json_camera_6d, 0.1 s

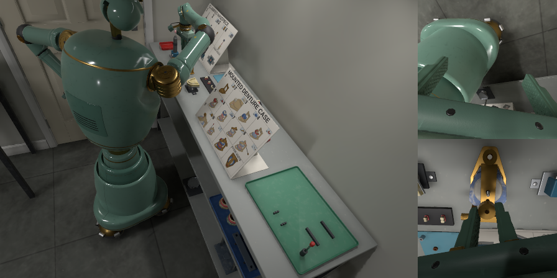R -140 -523 1499, -9 68 73, -60 -62 50, 23. L -722 -143 1530, 8 81 58, 21 -59 78, 110. Base. Camera 1744, 11 -68 -72
{"right": {"position": [-0.140, -0.523, 1.499], "rotation": [-0.794, 0.390, -0.466, -0.600, -0.622, 0.503], "gripper": 0.023}, "left": {"position": [-0.722, -0.143, 1.530], "rotation": [-0.975, -0.057, 0.217, 0.209, -0.585, 0.784], "gripper": 0.110}, "base": [0.000, 0.000, 0.000]}

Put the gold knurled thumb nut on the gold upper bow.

{"right": {"position": [-0.143, -0.515, 1.509], "rotation": [-0.788, 0.399, -0.470, -0.609, -0.619, 0.496], "gripper": 0.000}, "left": {"position": [-0.721, -0.143, 1.530], "rotation": [-0.974, -0.057, 0.217, 0.209, -0.586, 0.783], "gripper": 0.110}, "base": [0.000, 0.000, 0.000]}
